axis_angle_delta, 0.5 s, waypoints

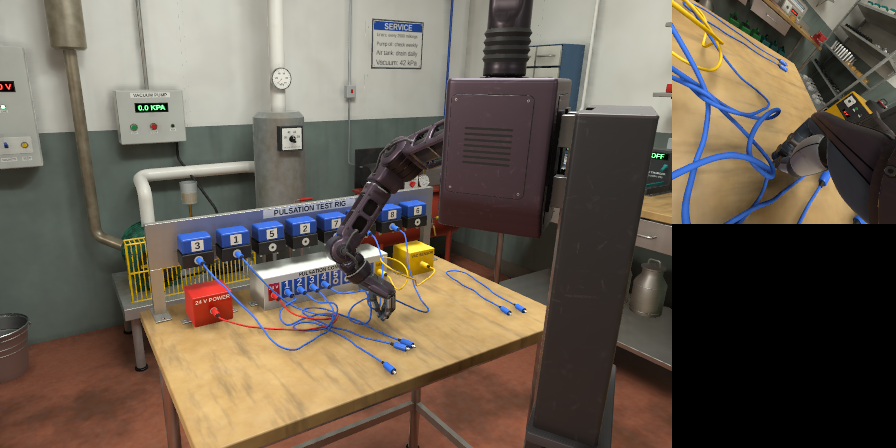R 342 -232 855, -1 -6 -100, -91 -41 4, 0, tips 12 34 105, 18 42 105, 3 42 105, -11 42 102, -23 44 92. Base. Camera -117 777 1414, 49 -83 -28, -86 -51 0

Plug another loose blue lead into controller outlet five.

gripper: 3.6; thumb: 0.0 -1.9 0.0; index: 0.0 2.2 0.1; middle: 0.0 2.1 0.1; ring: 0.0 2.2 0.0; little: 0.0 2.1 0.0
base: 0.0 0.0 0.0
